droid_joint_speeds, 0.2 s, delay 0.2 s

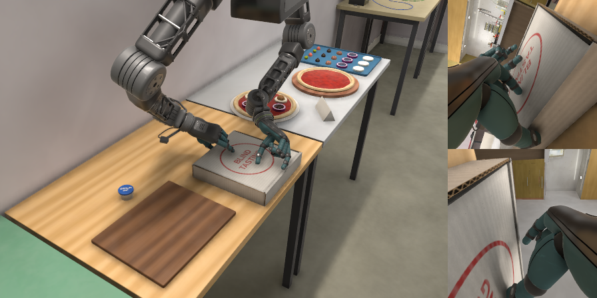R joints -13 11 -79 85 -117 48 27, -107 189 63, -5 80 -60, -99 4 12, 47, tips 11 4 124, 15 88 125, 6 43 74, -10 40 66. L joints 26 52 -93 100 -81 68 18, 79 169 53, -27 -53 -80, 96 -13 -24, 43, tips 16 -9 125, 15 -90 126, 6 -44 75, -10 -40 66. Torso joints 563. Base. Camera -420 1196 811, 36 -75 -55, -90 -43 0

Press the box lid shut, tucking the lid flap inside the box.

[-0.01, 0.10, -0.07, 0.34, -0.32, 0.03, 0.29, 0.49, 0.006, 0.001, -0.002, 0.000, 0.000, 0.000, 0.000, 0.000, 0.000, 0.000, 0.000, 0.000, 0.08, 0.09, 0.04, 0.18, 0.02, 0.07, 0.11, 0.52, -0.001, 0.010, 0.000, 0.000, 0.000, 0.000, 0.000, 0.000, 0.000, 0.000, 0.000, 0.000, 0.001, 0.000, 0.000, 0.00]
